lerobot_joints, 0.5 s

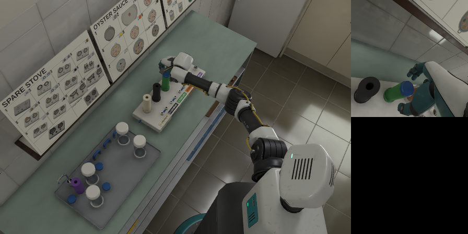R joints 9 63 60 41 -53 36, 366 -773 165, 0 0 -100, 57 -82 0, 66, tips 15 6 124, 24 87 125, 6 87 125, -10 40 65, -22 40 58. Torso joints 452. Base. Camera 379 269 1485, -4 -51 -86, -100 -4 8
{"j1.pos": 9.0, "j2.pos": 63.4, "j3.pos": 59.6, "j4.pos": 41.1, "j5.pos": -53.1, "j6.pos": 36.3, "grip.pos": 69, "thumb_x.pos": 14.8, "thumb_y.pos": 5.9, "thumb_z.pos": 124.2, "index_x.pos": 23.7, "index_y.pos": 87.0, "index_z.pos": 125.3, "middle_x.pos": 6.1, "middle_y.pos": 86.7, "middle_z.pos": 124.8, "ring_x.pos": -9.7, "ring_y.pos": 40.0, "ring_z.pos": 64.9, "little_x.pos": -21.7, "little_y.pos": 39.5, "little_z.pos": 58.5, "t1.pos": 451.5, "forward.pos": 0.0, "left.pos": 0.0, "turn_left.pos": 0.0}

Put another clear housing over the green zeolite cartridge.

{"j1.pos": 2.6, "j2.pos": 68.1, "j3.pos": 72.9, "j4.pos": 43.3, "j5.pos": -57.2, "j6.pos": 43.6, "grip.pos": 69, "thumb_x.pos": 14.9, "thumb_y.pos": 6.0, "thumb_z.pos": 124.3, "index_x.pos": 23.7, "index_y.pos": 87.0, "index_z.pos": 125.3, "middle_x.pos": 6.0, "middle_y.pos": 87.4, "middle_z.pos": 124.8, "ring_x.pos": -9.7, "ring_y.pos": 39.7, "ring_z.pos": 65.8, "little_x.pos": -20.7, "little_y.pos": 38.6, "little_z.pos": 59.9, "t1.pos": 451.5, "forward.pos": -0.1, "left.pos": -0.1, "turn_left.pos": 0.0}
